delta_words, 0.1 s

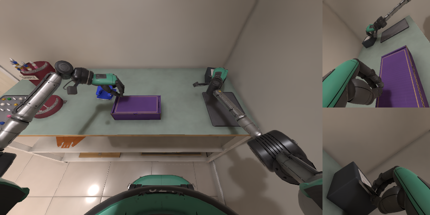R 377 441 594, 55 67 50, 16 -67 73, 1, tips 15 43 123, 23 61 124, 7 57 125, -10 41 60, -22 40 55. L -209 391 386, 25 97 8, -90 26 -34, 0, tips 15 -43 124, 24 -51 125, 6 -50 125, -10 -41 60, -22 -40 54. Base. Head 0 46. Camera 1303, 0 79 61, 100 0 0

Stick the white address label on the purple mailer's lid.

R left 1 up 3 tipaway 0 close 1t500507498i499498499m499494498r500501498l500500498 L right 0t500497499i500501500m500501499r500500500l500500500 B500500500 E500500
